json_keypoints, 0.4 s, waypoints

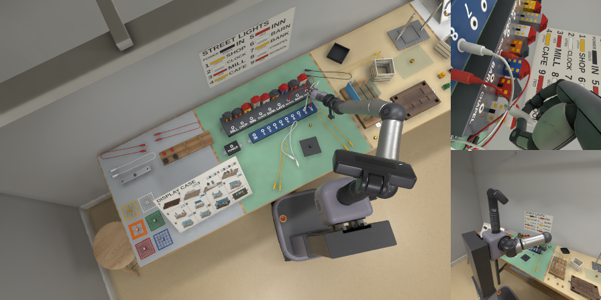R 635 -106 109, 76 -13 -63, 33 92 21, 0, tips 15 29 90, 16 46 91, 5 38 52, -8 36 47. Base. Camera -34 352 1687, 28 3 -96, -21 -97 -9
{"arm": {"points": [544.0, -90.2, 185.3, 632.1, -115.1, 107.1, 638.8, -96.2, 111.4], "thumb": [14.7, 29.0, 89.7], "index": [15.6, 46.0, 91.1], "middle": [5.2, 38.1, 52.2], "ring": [-8.4, 35.7, 47.1]}, "base": [0.0, 0.0, 0.000]}

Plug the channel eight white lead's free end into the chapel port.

{"arm": {"points": [584.1, -79.0, 154.6, 677.9, -109.4, 85.5, 684.9, -91.2, 89.8], "thumb": [18.5, 48.5, 76.8], "index": [20.6, 27.0, 76.3], "ring": [-8.3, 35.8, 47.0]}, "base": [-0.1, 0.0, 0.000]}
